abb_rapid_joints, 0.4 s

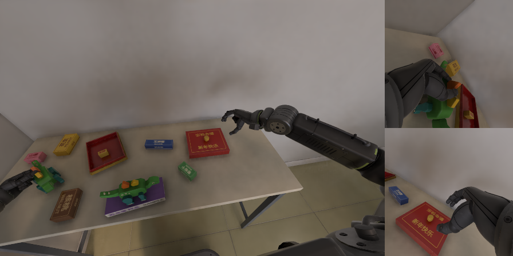R joints 27 74 -31 120 64 -37 41, 513 -251 188, 21 42 -88, 95 12 29, 53, tips 12 6 105, 20 72 106, 6 72 105, -8 34 55, -18 33 50. L joints 6 36 31 66 99 -54 28, 528 518 88, 64 -77 -2, -71 -60 36, 13, tips 13 -22 105, 12 -57 105, 5 -37 53, -8 -35 47, -18 -36 43. Torso joints 762. Base. Camera 133 -17 586, 70 -15 -70, -21 -98 0
T_ROB_R: MoveAbsJ [26.7,74.4,-30.6,120.4,64.2,-37.4,40.7], vmax, fine, tool0;
T_ROB_R: g_MoveTo 52.9;
T_ROB_R: Set_thumb [12.5,6.5,104.5];
T_ROB_R: Set_index [19.6,71.9,105.5];
T_ROB_R: Set_middle [5.8,72.0,105.1];
T_ROB_R: Set_ring [-8.5,33.7,55.3];
T_ROB_R: Set_little [-17.7,32.6,49.7];
T_ROB_L: MoveAbsJ [5.9,35.9,30.5,65.8,99.3,-54.5,28.0], vmax, fine, tool0;
T_ROB_L: g_MoveTo 12.5;
T_ROB_L: Set_thumb [13.4,-22.2,104.5];
T_ROB_L: Set_index [12.4,-57.2,105.5];
T_ROB_L: Set_middle [5.1,-37.4,52.8];
T_ROB_L: Set_ring [-8.4,-34.7,47.2];
T_ROB_L: Set_little [-18.4,-35.5,42.5];
Set_torso [761.6];
Set_base [0.0,0.0,0.0];

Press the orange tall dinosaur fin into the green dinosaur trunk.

T_ROB_R: g_MoveTo 52.5;
T_ROB_R: Set_thumb [12.5,6.3,104.5];
T_ROB_R: Set_index [19.6,71.8,105.5];
T_ROB_R: Set_middle [5.8,71.8,105.1];
T_ROB_R: Set_little [-18.2,32.6,48.9];
T_ROB_L: g_MoveTo 16.9;
T_ROB_L: Set_thumb [13.0,-18.9,104.5];
T_ROB_L: Set_index [12.4,-60.0,105.4];
T_ROB_L: Set_ring [-8.5,-34.3,47.2];
T_ROB_L: Set_little [-18.1,-35.6,42.4];
